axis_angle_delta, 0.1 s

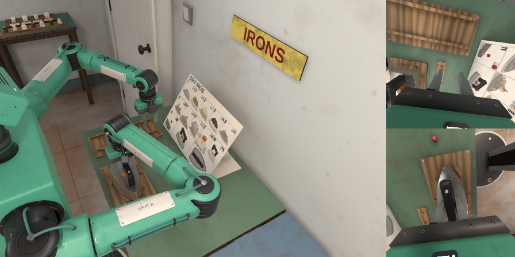R 367 65 102, 0 -1 -100, -100 2 0, 25. L 548 232 139, 0 1 -100, 100 -2 0, 39. Base. Camera 201 -642 936, 41 62 -67, 85 -52 4

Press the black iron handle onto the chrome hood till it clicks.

right position: 0.0 0.0 0.1; gripper: 1.2
left position: 0.0 0.0 0.0
base: 0.0 0.0 0.0
